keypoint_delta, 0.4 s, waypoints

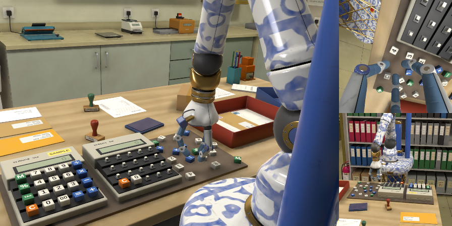R 95 414 790, -1 100 0, -42 -1 91, 31, tips 0 -23 147, 21 12 146, -20 12 146. Base. Camera 487, 2 36 93, 100 -6 0

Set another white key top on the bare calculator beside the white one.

R558521537503500506501501495t500500500i500500500m501500500 B500500500
